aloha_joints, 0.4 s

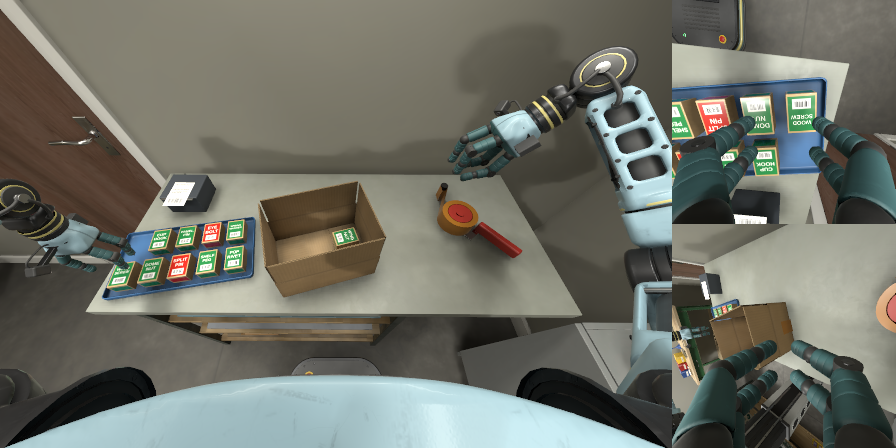R joints 57 54 -33 83 -77 101 -64, 510 -271 283, 0 62 -79, 0 -79 -62, 14, tips 19 -15 131, 19 15 131, -19 15 131, -19 -15 131. L joints 60 95 -76 92 -87 74 92, 368 554 114, 0 -2 -100, -9 100 -2, 58, tips 19 37 131, 19 -38 131, -19 -38 131, -19 37 131. Torso joints 786. Base. Head 0 55. Camera 125 1 616, 57 0 -82, 0 -100 0
[1.053, 1.660, -1.335, 1.600, -1.516, 1.292, 1.598, 0.52, 0.019, 0.037, 0.131, 0.019, -0.038, 0.131, -0.019, -0.038, 0.131, -0.019, 0.037, 0.131, 0.994, 0.947, -0.575, 1.445, -1.338, 1.764, -1.117, 0.12, 0.019, -0.015, 0.131, 0.019, 0.015, 0.131, -0.019, 0.015, 0.131, -0.019, -0.015, 0.131, 0.786, 0.000, 0.000, 0.000, 0.001, 0.960]

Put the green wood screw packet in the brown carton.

[1.027, 1.644, -1.347, 1.485, -1.502, 1.258, 1.574, 0.52, 0.019, 0.037, 0.131, 0.019, -0.037, 0.131, -0.019, -0.037, 0.131, -0.019, 0.038, 0.131, 0.994, 0.947, -0.575, 1.446, -1.338, 1.764, -1.117, 0.13, 0.019, -0.015, 0.131, 0.019, 0.015, 0.131, -0.019, 0.015, 0.131, -0.019, -0.015, 0.131, 0.786, 0.000, 0.000, 0.000, 0.001, 0.960]
